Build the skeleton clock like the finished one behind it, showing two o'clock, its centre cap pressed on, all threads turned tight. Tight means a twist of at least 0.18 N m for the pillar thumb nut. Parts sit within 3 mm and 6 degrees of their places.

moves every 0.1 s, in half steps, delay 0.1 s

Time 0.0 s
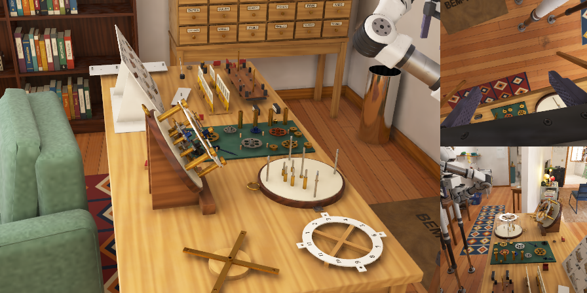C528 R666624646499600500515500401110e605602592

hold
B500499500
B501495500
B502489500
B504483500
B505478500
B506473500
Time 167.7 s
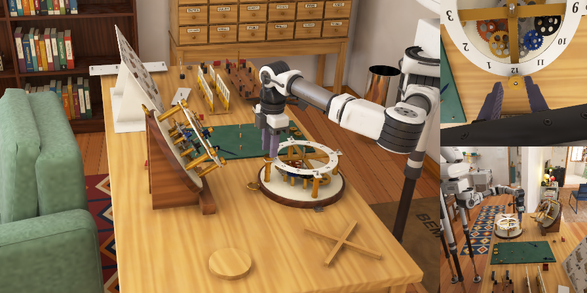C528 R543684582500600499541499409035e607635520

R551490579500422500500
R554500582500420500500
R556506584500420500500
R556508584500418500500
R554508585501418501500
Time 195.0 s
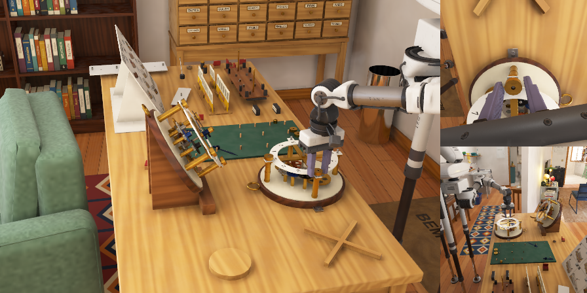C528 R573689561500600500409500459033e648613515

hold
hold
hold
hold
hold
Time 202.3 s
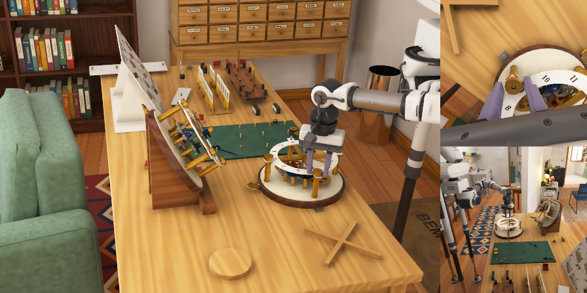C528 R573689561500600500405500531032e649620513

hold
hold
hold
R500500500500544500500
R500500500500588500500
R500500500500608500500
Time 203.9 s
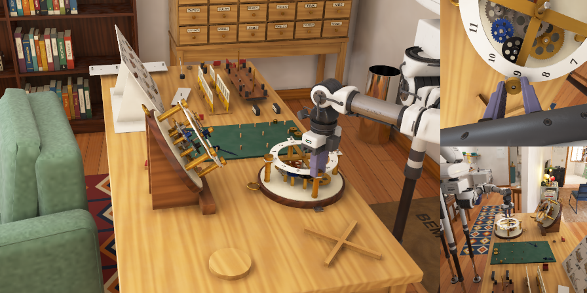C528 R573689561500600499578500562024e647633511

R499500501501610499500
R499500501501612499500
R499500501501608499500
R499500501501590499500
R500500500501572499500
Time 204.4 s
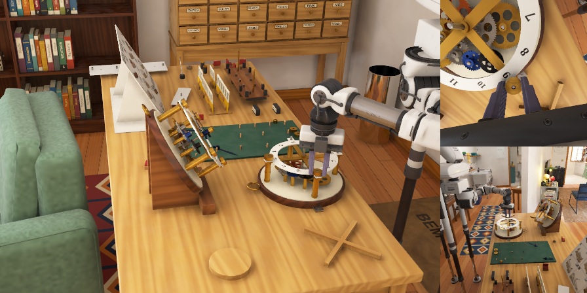C528 R573689561500600499596500471024e647637510

R500500500501562499500
R500500500501558499500
R499500501501558499500
R499500501500554500500
R499500501500536500500
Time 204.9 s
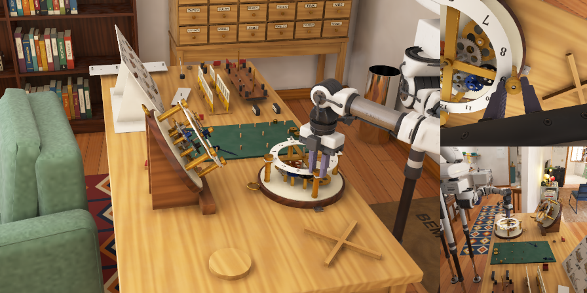C528 R573689561500600499567499426024e647640510

hold
hold
hold
R500500500500516500500
R500500500500530500500
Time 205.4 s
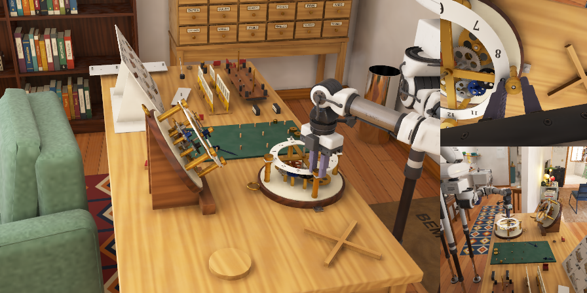C528 R573689561500600499558499419024e646640510

R500500500500536500500
R499500501500536500500
R499500501500538500500e496516499
R501500501500538500500
R501500501500540500500
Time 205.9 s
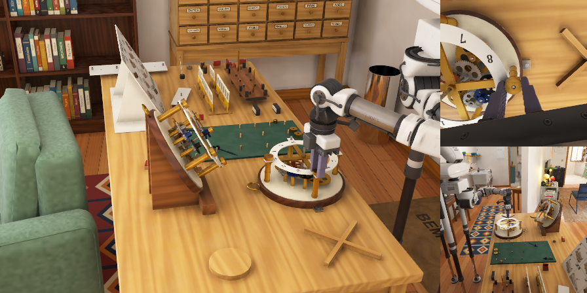C528 R573689561500600499532499405024e646642510

R500500500500536500500
R499500501500524500500
hold
hold
R500500500500502500510
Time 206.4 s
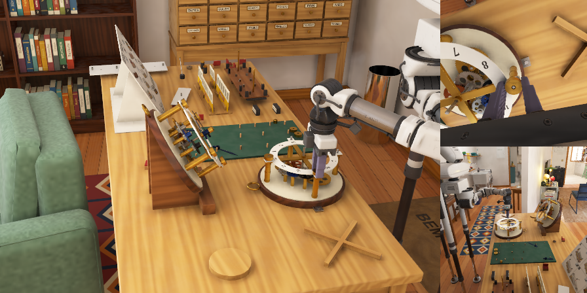C528 R573689561500600499513499401025e646643510

hold
hold
hold
hold
hold
R500480500
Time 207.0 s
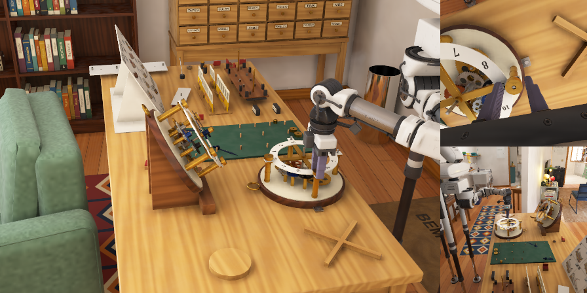C528 R573689561500600499512499401035e646643510

R499456504500498500500e500452500
R499436521500482500500e493416504
R500432544500462500500e478414509
R502456574500444500500
R502488596501432501500
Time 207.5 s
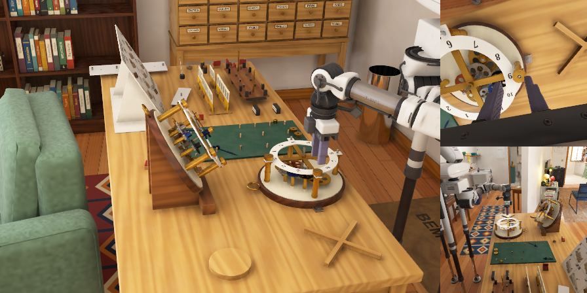C528 R573678565500600499524499403035e644630511

R502512607501426501500
R502524607501426499500e411470523
R502528607501426499500e402476531
R501530606501424501500e400472540
R501528606501424501500
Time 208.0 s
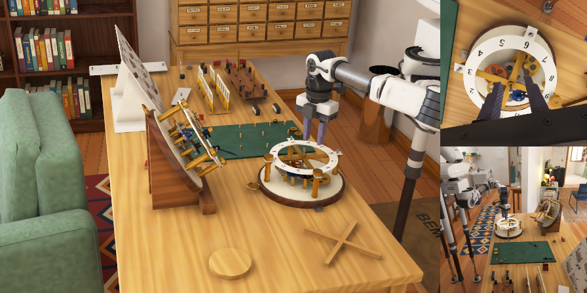C528 R573680591500600499577499436035e623619517

R501528606501426501500
R502528607501426499500e393482569
R504528606500424500500e393498572
R501528606501424501500e393522577
R501528606501424501500e400520587
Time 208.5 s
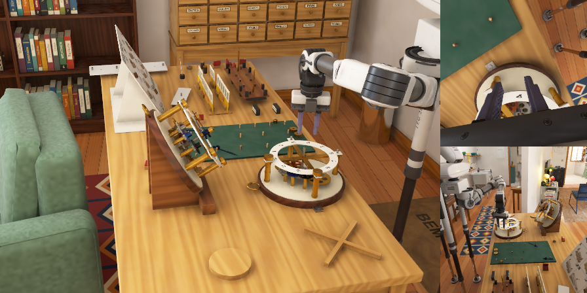C528 R573687619500600499600500497035e595613533

R501528606501426501500
R502528605501426501500
R502530602501428501500
R502532593501432501500
R500534575501442501500
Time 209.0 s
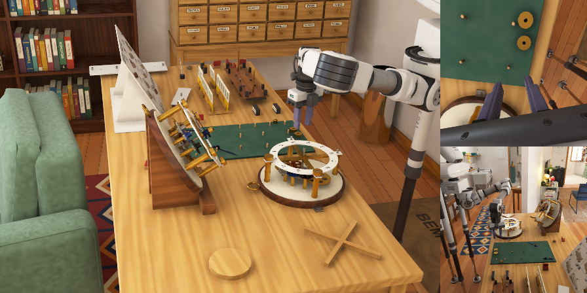C528 R573695646499600499581501559035e573614559

R500534558501452501500
R501532534501472499500
R500528514501488499500
R499516501
R500506500
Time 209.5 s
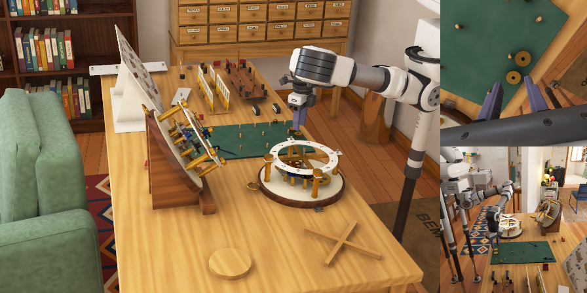C528 R573703658500600500556500583035e566617573

hold
hold
R500516500
R500530500
R500536500
R500528500
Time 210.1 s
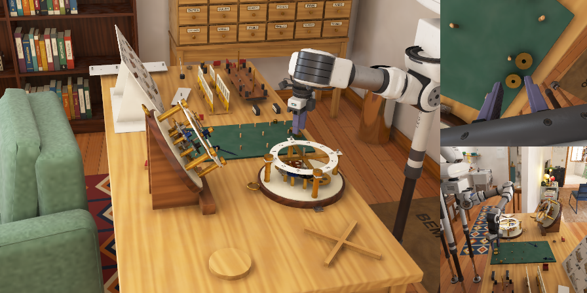C528 R573708659500600500556500583035e564620574

R501516499
R500506500
hold
R500500500500500503464
hold
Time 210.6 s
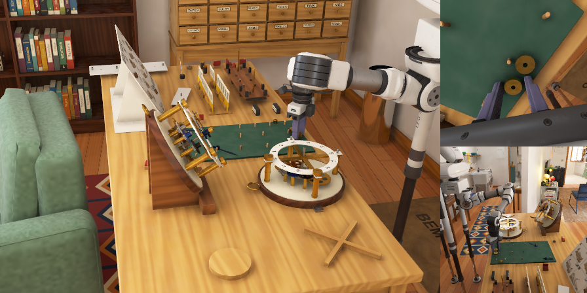C528 R573711659500600500556500583035e564621575

R500500500500500500500
hold
hold
hold
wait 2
R498478496500498500500
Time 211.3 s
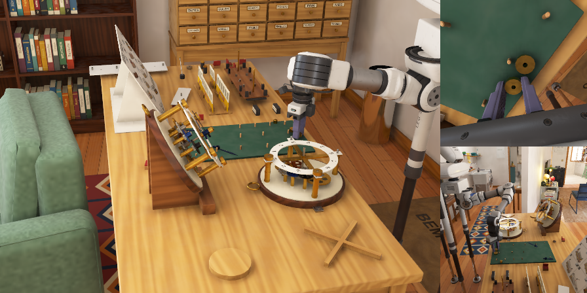C528 R573711659499600500556500583025e564621575

R497454489500490500500
R491440472500464500500
R489440454500438500500e530480440
R483446437500422500500e535498420
R480452428499418499500e542492418
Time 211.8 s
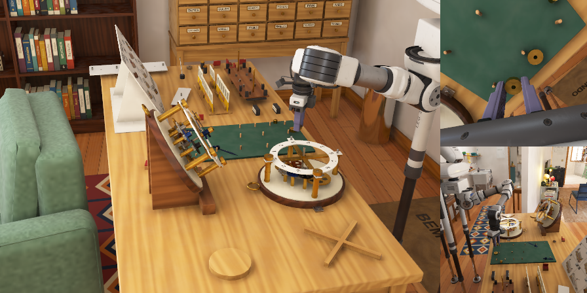C528 R572700653499600500535500594025e568615567

R478460424499418499500e545502418
R478464424500420500500e549506420
R480466423500420500500e555494428
R478464421499418499500e562474435
R478464421499418499500e558498436
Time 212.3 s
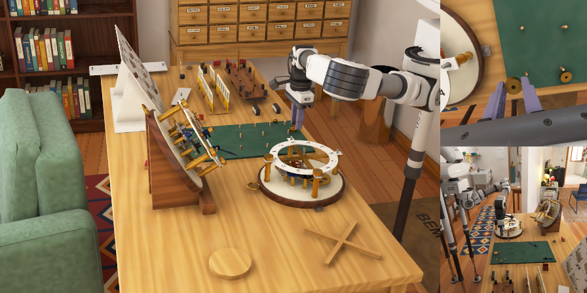C528 R567690634499600500464500593025e581615546

R477468423500420500500e557510441
R479478427500426500500e557504446
R480488434500434500500
R488506455500458500500
R495520479500480500500
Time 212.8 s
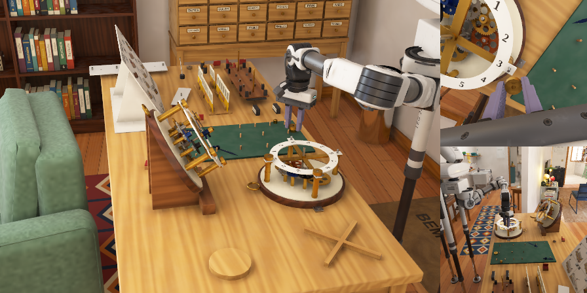C528 R562683614500600500413500549025e596614532

R498518496
hold
hold
hold
R500502500
R500504500497500500500
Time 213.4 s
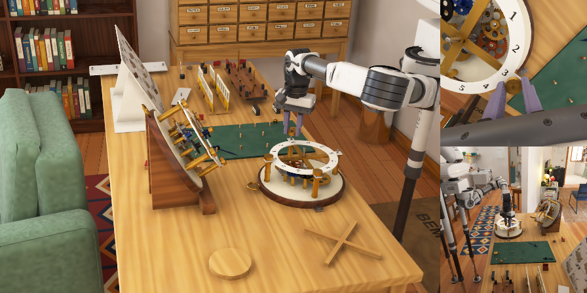C528 R561685612500600500409500541025e598615531

R500506500
R499510501
R500514500
R500514500
R500508500
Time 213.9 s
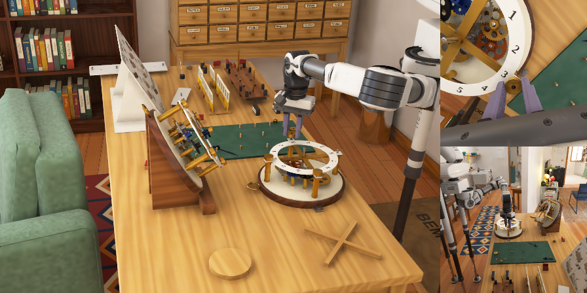C528 R561688612500600499409500541025e597615531

hold
hold
R500502500500544500500
R500502500501590499500
R500502500501612499500
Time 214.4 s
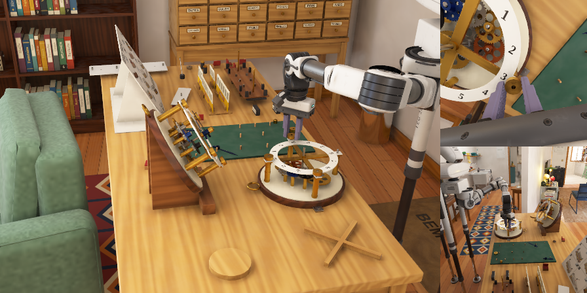C528 R561689612500600499419501558025e597616531

R500502500500614500500
R499502501500614500500
R499502501500614500500e493536496
R499502501500614500500
R499502501500614500500
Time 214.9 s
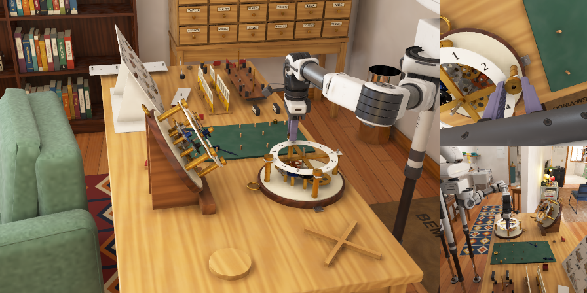C528 R561689612499600499505501600025e596623529

R499502501499614499500
R500502503499614499500
R500502503501614499500
R500502503501614499500
R500502503501614499500
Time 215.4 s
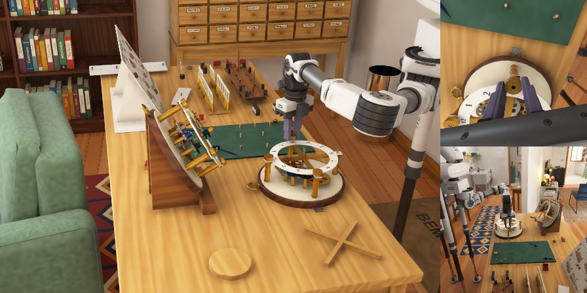C528 R561689611500600499587501549025e595629529

R500502503501614499500
R502504504501614499500
R502504504500614497500e493526502
R502504504500614497500
R502504504500614497500
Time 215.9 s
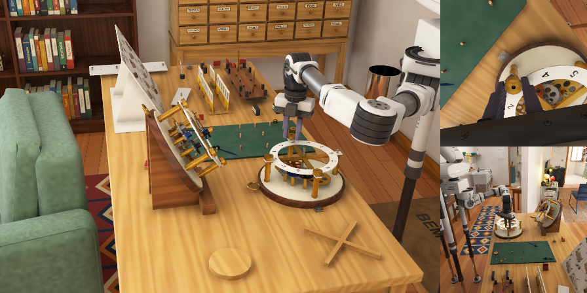C528 R561689611499600499589500453025e594634528

R502504504500614497500
R503504503500614497500
R503504503501614499500
R503504503501616499500
R503504503500616497500
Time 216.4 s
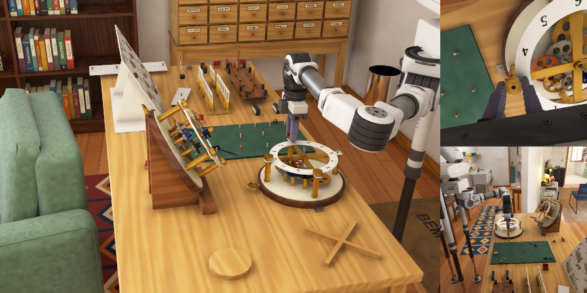C528 R561689611499600499509499400025e593639529

R503504503499614499500e494524503
R503504503499614499500
R503504503500608497510
R501504501500570497507
R501504501500528500500
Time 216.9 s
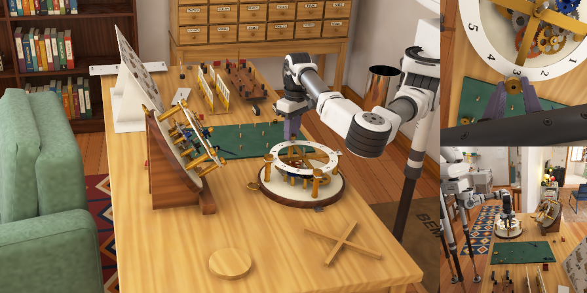C528 R561689612500600499421499438025e592643529

hold
R500500500500494500500
R500498500500456500500
R500500500500416500500
R500500500500392500500
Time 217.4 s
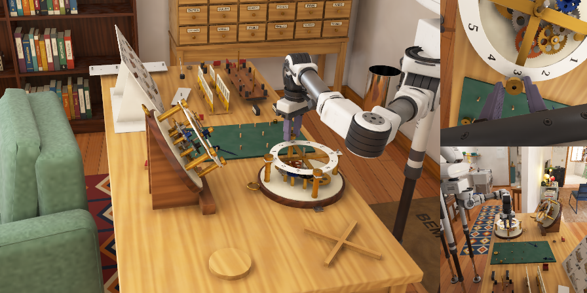C528 R561689612499600499433499425032e592643529

R500500500500388500500
R500500500501388501500e504494496
R500500500501388501500
R500500500500388500500
R500502500500388500500
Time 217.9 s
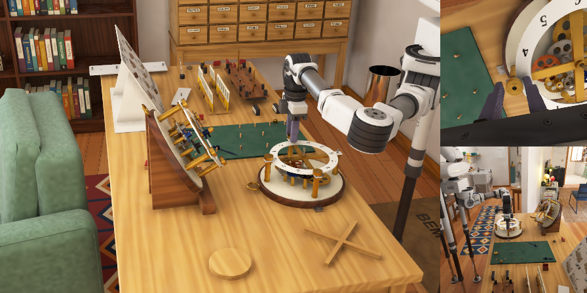C528 R561689612500600499526499403032e593640529

R500500500500388500500
R500500500500388500500
R500500500500388500500
R500500500499388501500
R500500500500388503500
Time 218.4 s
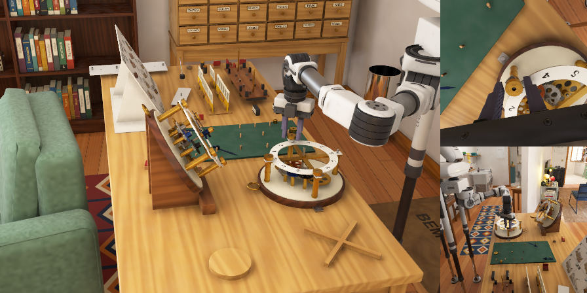C528 R561689612500600499595500469032e593635529

R500500500501388501500
R500500500500388500500
R500500500500388500500e503488500
R500500500500388500500
R500500500501388501500
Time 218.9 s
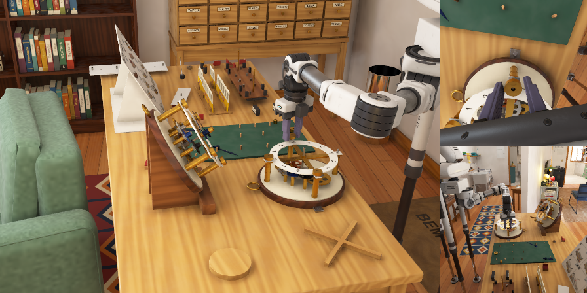C528 R561689612500600499578501563032e594630529

R500498500499388501500
R501500499499388501500
R500500500500386500500
R500500500501388501500e506482500
R500500500501388501500
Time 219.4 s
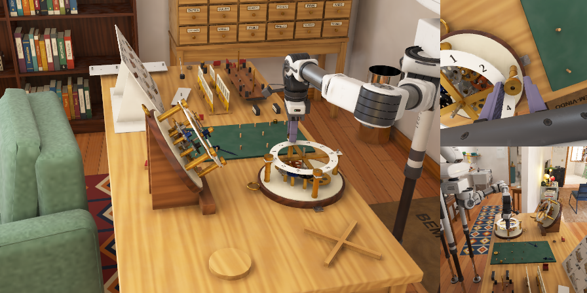C528 R561689612500600499489501599032e595624530

R500500500500388500500
R499500499500388500500
R500500500500396500500
R500500500500432500500
R500500500500472500500
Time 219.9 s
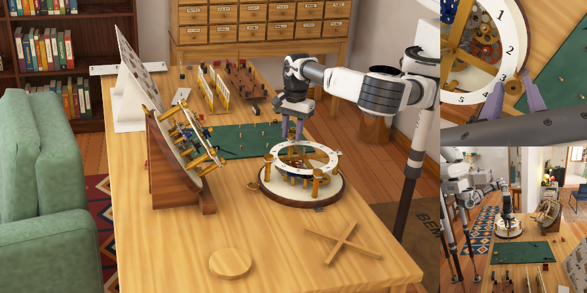C528 R561689612500600499413500549032e596618531

hold
R500500500500500500467
hold
hold
hold
hold
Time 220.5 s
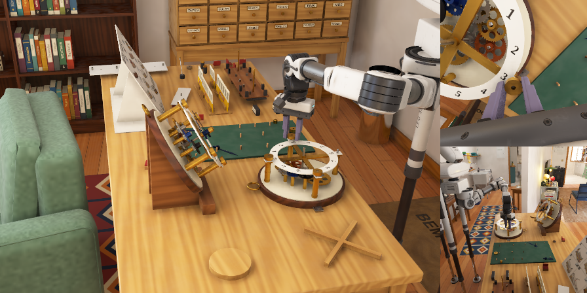C528 R561689612500600499410500544026e597617531

hold
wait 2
R500500500500544500500
R500500500500590500500e496530493
R500500500500612500500
R499500501500612500500
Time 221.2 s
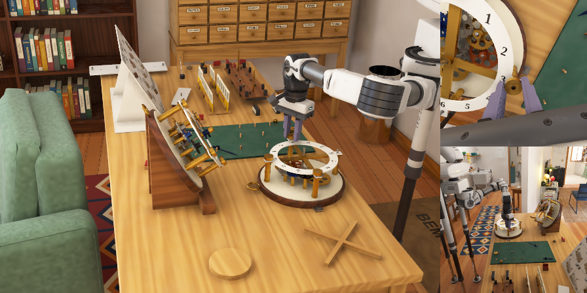C528 R561689612500600499442501582025e596621530

R499500501500612500500
R499500501500612500500
R499500501500612500500
R499500501499612499500
R499500501499612499500e493528499
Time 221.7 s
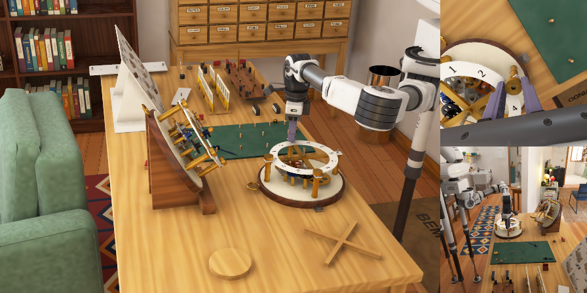C528 R561689611499600499528501596025e595626529

R500500503500612500500
R500500503501612499500
R500500503501614499500
R500500503501614499500
R500500503501612499500
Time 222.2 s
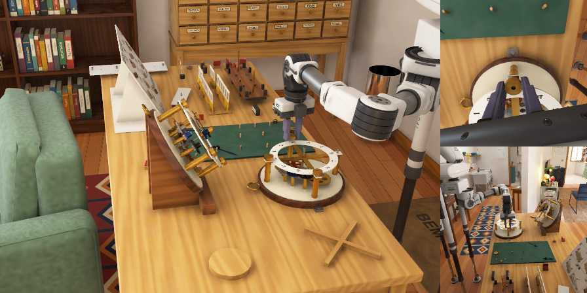C528 R561689611500600499596501529025e594632529

R502500504501612499500
R502500504501612499500
R502500504501614499500
R502500504501614499500
R501500501499612499500
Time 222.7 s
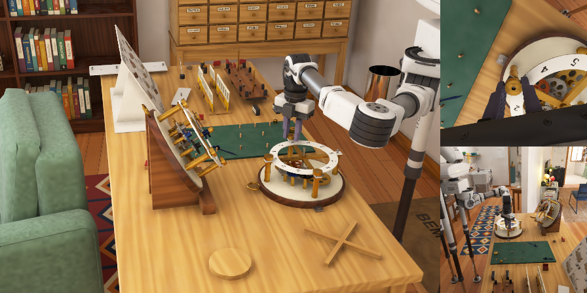C528 R561689612500600499576500435025e594636528

R500500500500612500500e496518504
R499500501500612500500
R499498501499612499500
R499498501499612499500
R500498503499612499500
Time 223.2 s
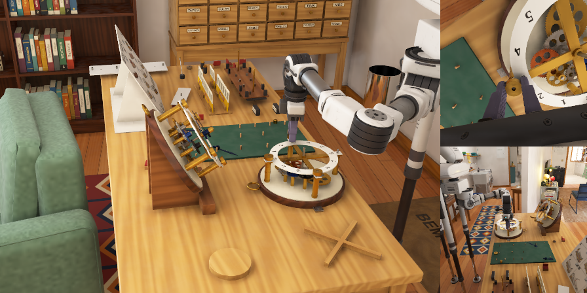C528 R561689611500600499487499401024e593640529

R500498503500612500500
R500498503500606500510
R500498503500570500509
hold
hold
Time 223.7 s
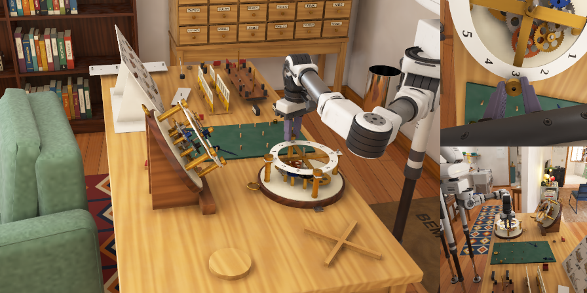C528 R561689611499600499420499440024e593643529

hold
R499500501
R500500500500492500500
R500500500500456500500e499500499
R500500500500414500500
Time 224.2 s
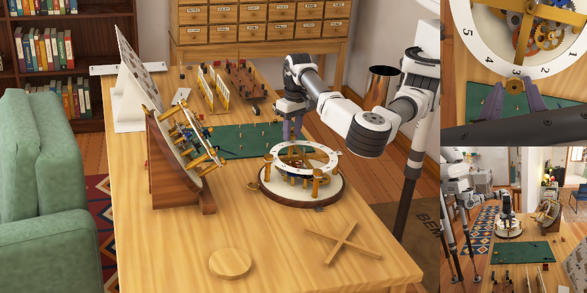C528 R561689612499600499427499431033e593643529

R500500500500392500500
R500500500500386500500
R500500500500386500500e501490499
R500500500500386500500
R500500500501386501500
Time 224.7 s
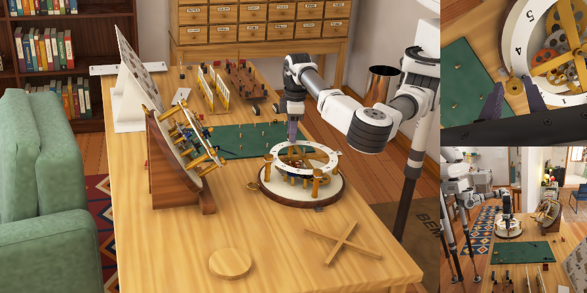C528 R561689612500600499507499400033e593640529

R500500500500386503500
R500500500500386500500
R500500500500386500500e501492499
R500500500500386500500
R500500500500388500500
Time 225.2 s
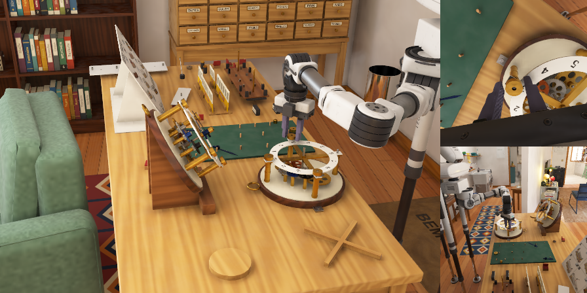C528 R561689612500600499589500454033e593636529

R500500500500388500500
R500500500500386503500
R500500500500386503500
R500500500501386501500
R500500500500386500500e501484501
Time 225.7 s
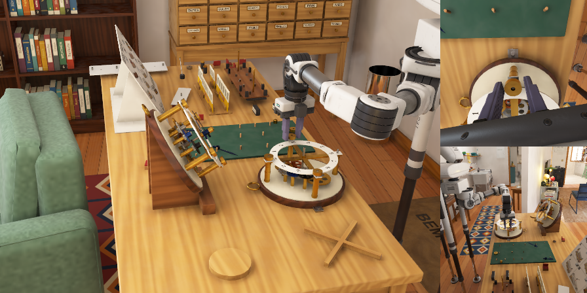C528 R561689612499600499587501550033e594631529

R499500499500386500500
R500500500500386500500
R500500500501386501500
R500500500501388501500
R500500500500388500500
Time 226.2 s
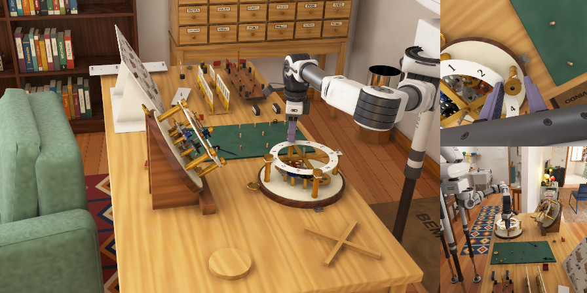C528 R561689612500600499504501600033e595626529

R500500500500386500500e503480503
R500500500499386501500
R500500500500386500500
R500498500500394500500
R500498500500430500500
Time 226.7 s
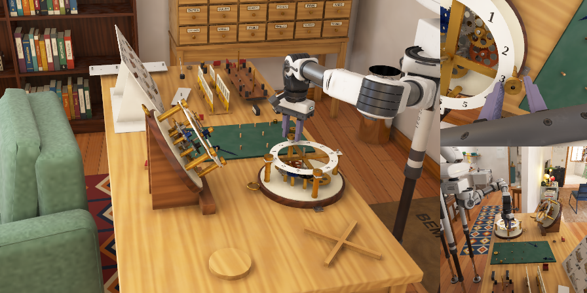C528 R561689612500600499418500557033e596619530

hold
R500502500500496500500
R500502500500500500467
R500500500
hold
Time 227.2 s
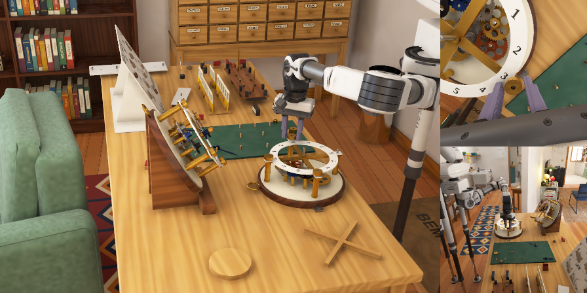C528 R561689612500600499407500538033e596617531

hold
hold
hold
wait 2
R500500500500546500500
R500500500500590500500
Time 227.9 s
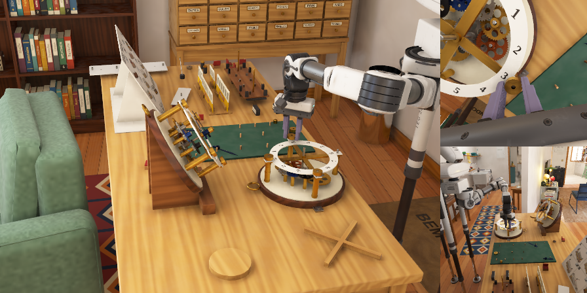C528 R561689612500600499408500538025e596617531

R500500500500612500500e494534494
R500500500500614500500
R499500501500614500500
R499500501499614499500
R499500501499614499500
